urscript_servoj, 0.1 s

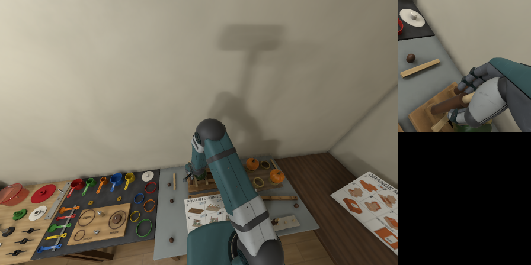R joints -22 52 119 -22 -1, 503 190 181, -8 -4 -100, 92 38 -9, 38, tips 15 20 124, 24 73 125, 6 73 125. Torso joints 936. Base. Camera 23 167 1033, 73 -6 -68, -8 -100 0
servoj([-0.3763, 0.8989, 2.0705, -0.3864, -0.0223])
rq_move(155)
set_thumb([0.015, 0.020, 0.124])
set_index([0.024, 0.073, 0.125])
set_middle([0.006, 0.073, 0.125])
set_torso([0.936])
set_base([0.000, 0.000, 0.0000])

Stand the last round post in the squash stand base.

servoj([-0.3747, 0.8429, 2.0975, -0.3559, -0.0235])
rq_move(153)
set_thumb([0.016, 0.020, 0.125])
set_index([0.024, 0.074, 0.125])
set_middle([0.006, 0.074, 0.125])
set_base([0.000, 0.000, 0.0001])
